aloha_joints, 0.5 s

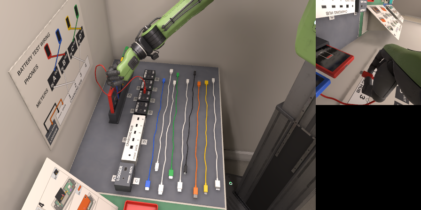R joints -29 59 91 5 -25, 441 -494 211, 73 -53 -44, 52 84 -15, 2, tips 18 34 106, 18 57 108, 7 46 62, -10 44 55. Torso joints 923. Base. Camera 631 219 824, -34 -60 -73, -87 49 0
[-0.509, 1.025, 1.587, 0.086, -0.431, 0.02, 0.018, 0.034, 0.106, 0.018, 0.057, 0.108, 0.007, 0.046, 0.062, -0.010, 0.044, 0.055, 0.923, 0.000, 0.000, 0.000]

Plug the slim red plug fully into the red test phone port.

[-0.436, 0.894, 1.397, 0.361, -0.564, 0.00, 0.019, 0.042, 0.102, 0.020, 0.048, 0.103, 0.007, 0.046, 0.062, -0.010, 0.043, 0.056, 0.923, 0.000, 0.000, 0.000]
